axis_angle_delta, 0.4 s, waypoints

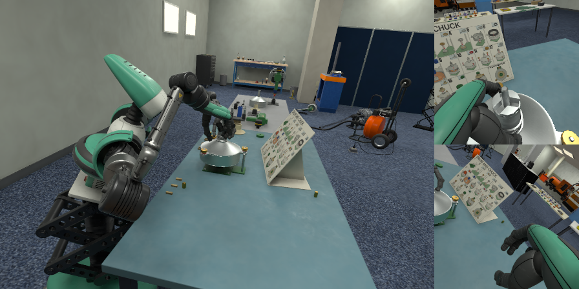R 418 -303 316, 13 13 -98, 97 20 16, 36, tips 15 21 125, 23 72 126, 6 72 125, -10 40 66, -21 39 60. L 542 78 177, -21 -47 -86, -91 41 0, 61, tips 15 -9 124, 24 -84 125, 6 -85 125, -10 -40 65, -22 -39 59. Base. Camera 218 -1064 598, 24 90 -37, 97 -22 8

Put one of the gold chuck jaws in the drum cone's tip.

right thumb: 0.0 0.0 0.0; index: 0.0 0.0 0.0; middle: 0.0 0.0 0.0; ring: 0.0 0.0 0.0; little: 0.0 0.0 0.0
left position: 0.0 0.1 10.5; gripper: 6.1; thumb: 0.0 0.1 0.0; index: 0.0 0.0 0.0; middle: 0.0 0.0 0.0; ring: 0.0 0.0 0.1; little: 0.0 0.0 0.0
base: 0.0 0.0 0.0
